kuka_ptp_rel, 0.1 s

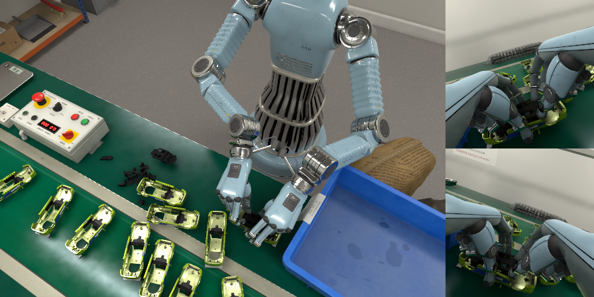R joints 84 23 -50 71 26 -55 70, 775 123 53, 8 38 -92, 99 8 12, 0, tips 18 72 128, 16 106 127, 6 63 81, -10 64 58, -22 63 51. L joints 59 42 -16 83 44 -57 38, 776 162 35, 6 -42 -91, -100 -3 -5, 50, tips 15 -54 128, 25 -120 128, 7 -120 127, -10 -64 58, -22 -63 51. Torso joints 195. Camera 1111 257 898, -49 -29 -82, -49 87 -1

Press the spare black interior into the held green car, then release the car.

R: PTP_REL {A1 0.01, A2 -0.03, A3 0.01, A4 -0.07, A5 0.00, A6 0.04, A7 -0.02}
R: SET_thumb({thumb_x -1.4, thumb_y -0.1, thumb_z -0.8})
R: SET_index({index_x 0.5, index_y -0.9, index_z 0.3})
L: GRIP(34.9)
